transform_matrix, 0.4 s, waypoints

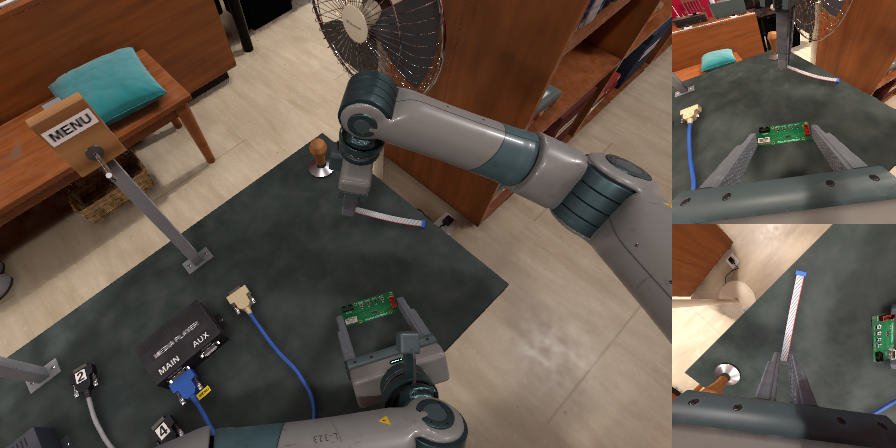R 701 -310 48, 12 9 -99, -65 76 -1, 16. L 522 -197 18, 69 -33 -64, -43 -90 0, 99. Camera 381 -60 678, 42 -28 -86, -66 -75 -8
right matrix: -0.754 -0.646 0.119 0.701 -0.639 0.763 0.092 -0.310 -0.150 -0.006 -0.989 0.048; gripper: 0.016
left matrix: 0.581 -0.432 0.690 0.522 -0.276 -0.902 -0.332 -0.197 0.766 0.003 -0.643 0.018; gripper: 0.099

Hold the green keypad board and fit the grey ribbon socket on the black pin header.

right matrix: -0.366 -0.930 0.039 0.678 -0.924 0.368 0.101 -0.267 -0.109 0.001 -0.994 0.052; gripper: 0.000
left matrix: 0.581 -0.432 0.690 0.521 -0.274 -0.902 -0.334 -0.197 0.766 0.005 -0.642 0.018; gripper: 0.095
